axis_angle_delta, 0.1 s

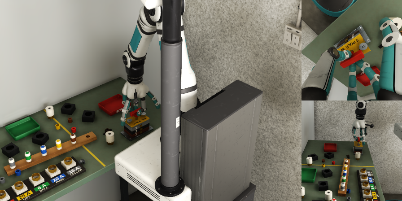R 417 -120 106, 0 0 -100, 100 -10 0, 16, tips 0 -15 146, 89 -29 145, 8 15 147, -8 15 146, -89 -29 145. Base. Camera -748 928 1250, 59 -57 -57, -70 -71 -1

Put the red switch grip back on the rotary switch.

position: 0.0 0.0 0.0; gripper: 2.1; thumb: 0.0 -0.4 -0.1; index: 0.2 0.0 -0.1; middle: 0.3 0.3 -0.1; ring: -0.3 0.3 -0.1; little: -0.2 0.0 -0.1
base: 0.0 0.0 0.0
